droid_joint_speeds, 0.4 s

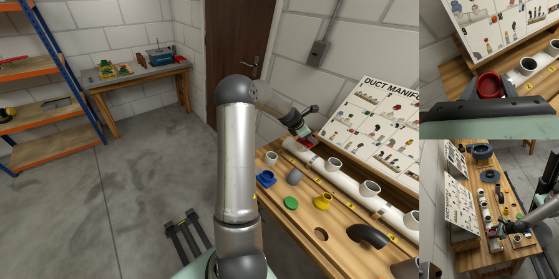R joints 25 41 -46 99 148 -27 88, 243 -598 124, -36 -67 -65, -88 48 0, 51. Torso joints 456. Base. Camera 3 106 647, 62 -39 -68, -54 -84 0

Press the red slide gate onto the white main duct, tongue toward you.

[-0.01, -0.01, 0.00, 0.00, 0.00, 0.00, 0.00, 0.29, 0.000, 0.000, 0.000, 0.000]
